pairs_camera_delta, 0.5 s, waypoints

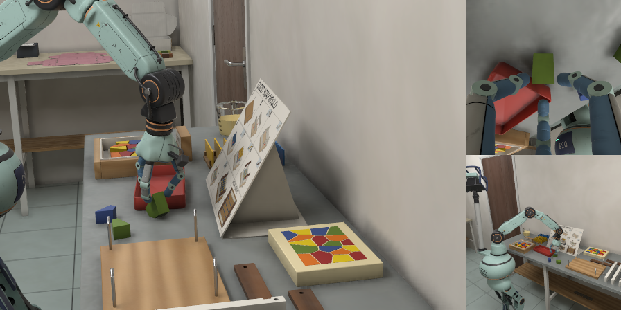R -179 82 1741, -11 90 42, -97 -1 -23, 44, tips 0 -30 147, 26 15 147, -26 15 147. Base. Camera 586, -3 -96 -26

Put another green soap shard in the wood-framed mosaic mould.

position x=+0 y=+3 z=+1 grip=-9 thumb thumb_x=+0 thumb_y=+5 thumb_z=+0 index index_x=-4 index_y=-3 index_z=+0 middle middle_x=+5 middle_y=-3 middle_z=+0
